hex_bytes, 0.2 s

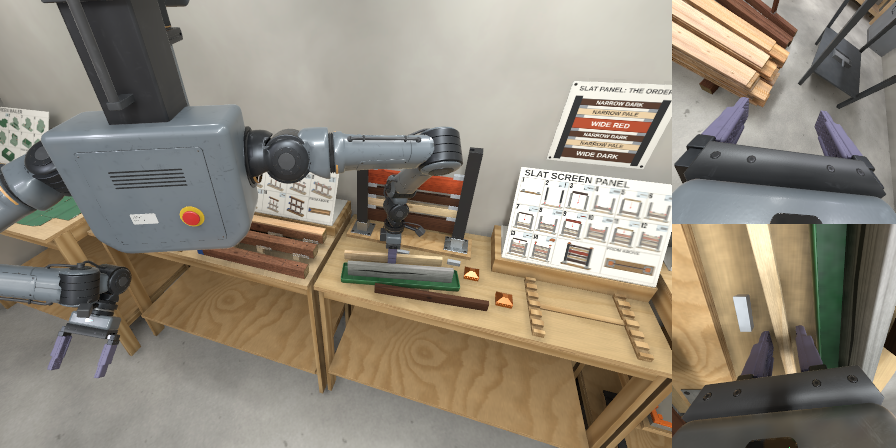R 171 817 926, 0 100 0, -16 0 -99, 34. L -625 709 446, -20 59 -79, -97 -22 8, 94. Base. Camera 840, -2 58 81, 100 4 0

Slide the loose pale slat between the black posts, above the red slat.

800801804800800800FFF800800800800800800000800800800
